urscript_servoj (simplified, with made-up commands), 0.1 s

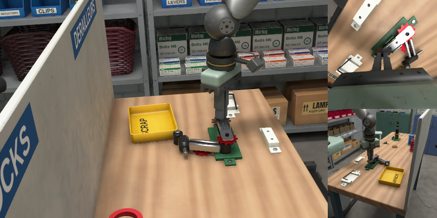R joints 20 31 18 110 -14 41 46, 520 -46 63, 0 0 -100, 63 78 0, 6. Torso joints 496. Camera 662 826 529, 0 -89 -46, -100 4 -6
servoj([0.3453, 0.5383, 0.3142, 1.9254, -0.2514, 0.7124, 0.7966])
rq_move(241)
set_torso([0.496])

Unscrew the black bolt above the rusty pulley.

servoj([0.4581, 0.5611, 0.4571, 1.9269, -0.3641, 0.7300, 0.4193])
rq_move(255)
